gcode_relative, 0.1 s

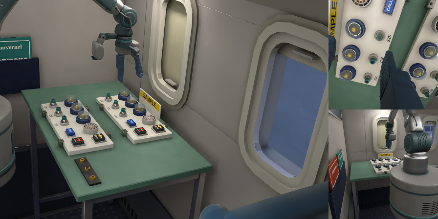R 602 -6 193, 0 0 -100, -100 0 0, 70. Base. Camera -18 -1403 755, 47 78 -41, 88 -47 9

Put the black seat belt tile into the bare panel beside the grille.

M2
